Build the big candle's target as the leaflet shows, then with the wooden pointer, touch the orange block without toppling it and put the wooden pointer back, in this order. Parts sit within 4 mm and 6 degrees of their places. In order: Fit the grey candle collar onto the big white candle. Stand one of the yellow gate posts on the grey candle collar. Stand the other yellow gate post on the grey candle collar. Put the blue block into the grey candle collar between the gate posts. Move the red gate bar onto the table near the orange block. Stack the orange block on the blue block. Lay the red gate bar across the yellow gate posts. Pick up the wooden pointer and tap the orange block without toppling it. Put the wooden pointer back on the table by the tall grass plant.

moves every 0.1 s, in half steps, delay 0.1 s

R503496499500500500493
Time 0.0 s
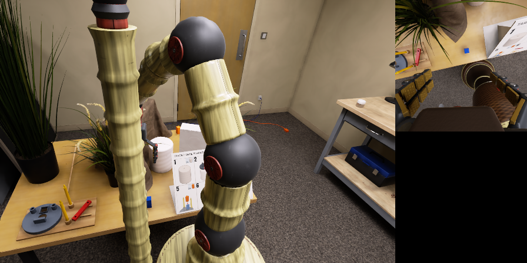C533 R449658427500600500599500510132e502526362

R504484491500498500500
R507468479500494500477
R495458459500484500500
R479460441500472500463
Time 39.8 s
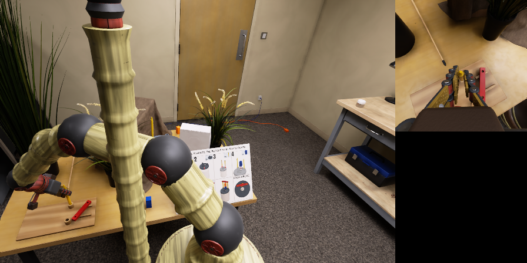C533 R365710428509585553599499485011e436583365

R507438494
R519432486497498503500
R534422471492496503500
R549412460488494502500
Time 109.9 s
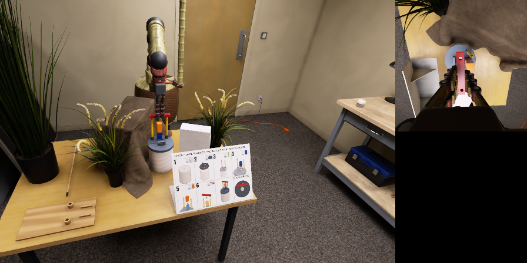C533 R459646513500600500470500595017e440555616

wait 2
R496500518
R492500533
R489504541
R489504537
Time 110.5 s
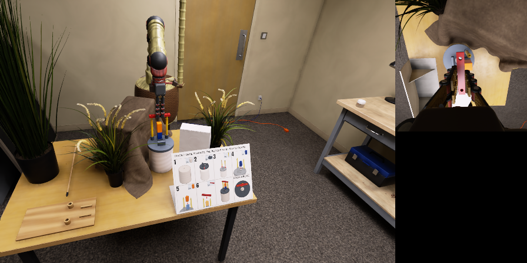C533 R458647516500600500470500595017e440553618

R493512523
R497514508
R498516502
R498514502
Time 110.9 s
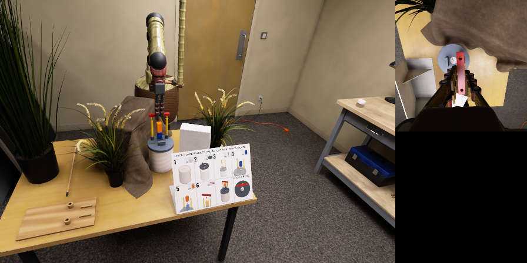C533 R457649521500600500470500595017e439551621

R498516504
R498518504
R498514504
hold
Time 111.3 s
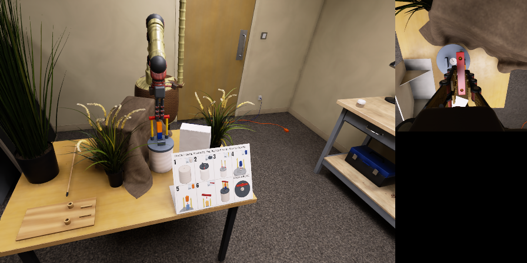C533 R457654521500600500470500595017e439552620

hold
R499500504500500500519
hold
hold
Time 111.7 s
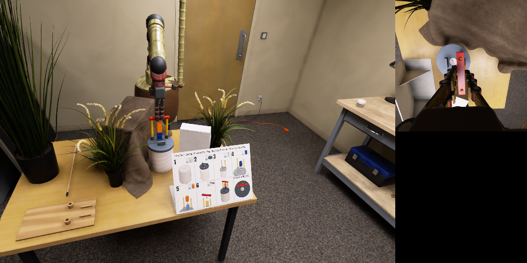C533 R457654521500600500470500595017e439552620

hold
hold
hold
hold
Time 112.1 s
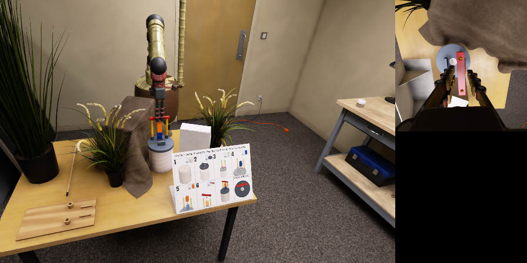C533 R457655521500600500470500595035e439552620

hold
hold
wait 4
R498494504
hold
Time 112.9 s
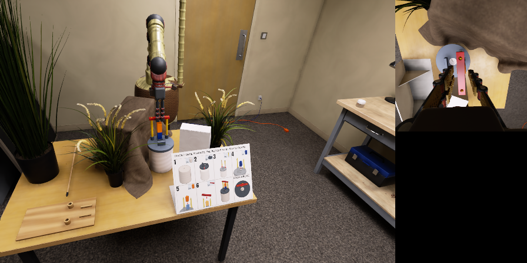C533 R457654521500600500470500595036e439552620

hold
hold
R498476504
R493454505
R472436517
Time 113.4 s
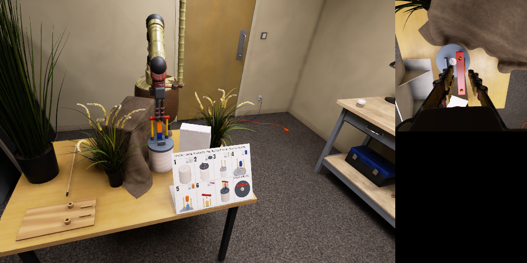C533 R457653521500600500470500595036e439552621

R444436531500498500500
R418440544500494500500
R405452550502492500500
R401464552502492500500
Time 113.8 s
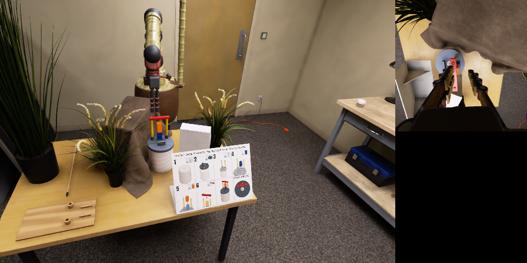C533 R447641526500600499468501595036e434544628

R399470552502492500500
R396476553502490500500
R396478553502488502497
R394482553502486502497
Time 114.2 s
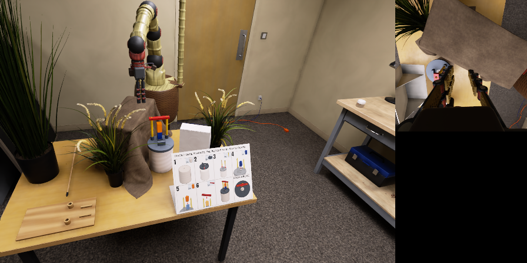C533 R427635537501600500462501593036e426536639

R392484553500484502500
R393490551500482500500
R391494549502480502500
R391502547502476502500
